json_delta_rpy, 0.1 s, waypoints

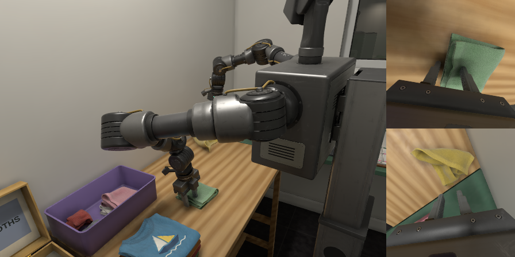R 650 -398 186, 13 -4 -99, 96 -24 14, 31. L 397 151 19, 0 -19 -98, 3 -98 19, 48. Base. Camera -161 784 662, 59 -71 -37, -78 -63 -4

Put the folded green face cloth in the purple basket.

{"right": {"position": {"x": -0.2, "y": 0.3, "z": -0.4}}, "left": {"position": {"x": -0.2, "y": -2.1, "z": -2.2}, "rotation": {"roll": -0.7, "pitch": -0.1, "yaw": 0.0}, "grip": 0.41}, "base": {"forward": -0.2, "left": 0.0, "turn_left": 0.0}}
